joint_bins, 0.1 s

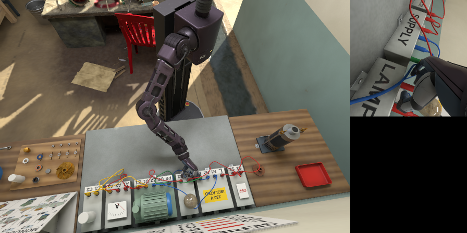R joints 17 58 -61 78 123 41 -115, 491 -443 67, 52 -74 -42, 84 54 9, 23, tips 14 16 90, 13 66 90, 5 36 61, -8 35 53, -18 33 50. Torso joints 789. Base. Camera 502 -601 1026, -31 33 -89, 68 73 3

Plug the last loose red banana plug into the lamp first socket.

127 130 128 136 133 132 122 78 128 128 128 128 128 128 128 128 128 128 128 128 128 128 128 128 128 128 128
